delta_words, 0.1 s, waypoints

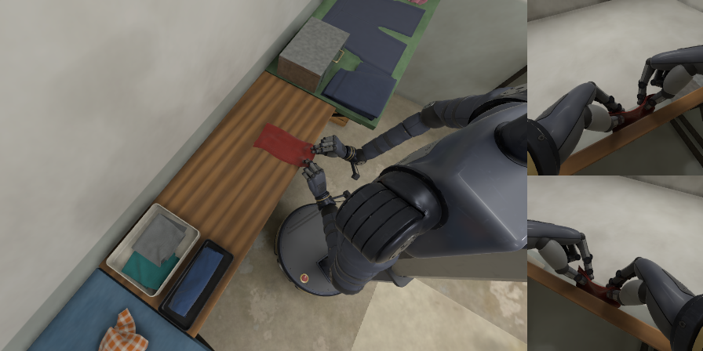R 266 848 466, -97 25 6, -25 -97 2, 0, tips 16 38 126, 25 50 125, 9 50 127, -10 41 57, -21 41 52. L 228 847 405, -49 25 84, 13 97 -21, 0, tips 17 -36 126, 26 -49 125, 9 -51 127, -10 -41 57, -22 -41 52. Base. Camera 876, 6 92 38, 100 -7 0

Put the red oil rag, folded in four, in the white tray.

R left 8 up 31 away 3 tipright 4 open 1t502527489i496490495m496486492r499502499l500500500 L left 7 up 30 away 3 tipnear 3 tipright 2t501473489i494512495m496512493r499499499l500500500
